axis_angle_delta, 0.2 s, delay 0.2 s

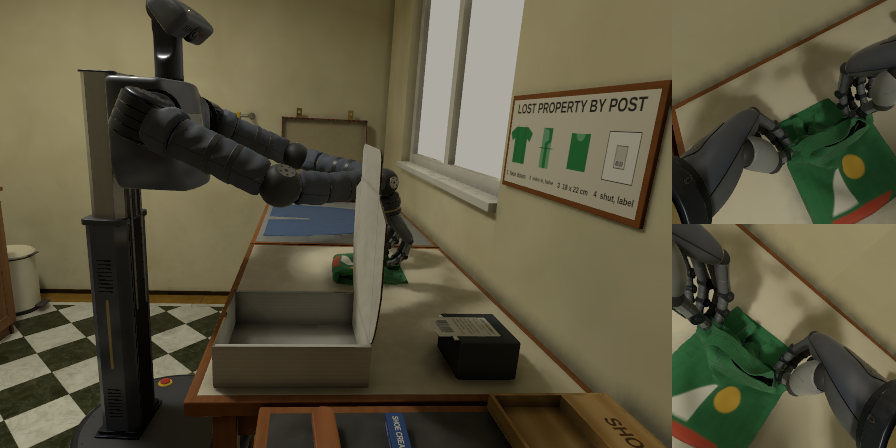R 647 -19 72, -36 3 -93, 93 10 -35, 0, tips 16 45 122, 22 59 126, 4 58 125, -12 50 121, -27 54 109. L 645 118 73, -37 -37 -85, -93 10 36, 1, tips 16 -42 123, 21 -58 125, 4 -57 125, -12 -52 122, -27 -54 109. Base. Camera 495 -1186 442, 0 97 -23, 100 1 5

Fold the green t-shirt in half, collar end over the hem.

right position: 0.5 0.0 -0.7; rotation: 0.00 0.08 -1.00 0.2; thumb: 0.3 2.3 -1.1; index: -0.2 -1.8 -0.7; middle: 0.0 -0.8 -0.4; ring: 0.0 0.0 0.0; little: 0.0 0.0 0.0
left position: 0.6 0.0 -0.7; rotation: 0.13 0.93 0.35 1.9; gripper: 0.0; thumb: 0.1 -0.9 -0.4; index: -0.1 0.8 -0.3; middle: 0.0 0.3 -0.1; ring: 0.0 0.0 0.0; little: 0.0 0.0 0.0
base: 0.0 0.0 0.0
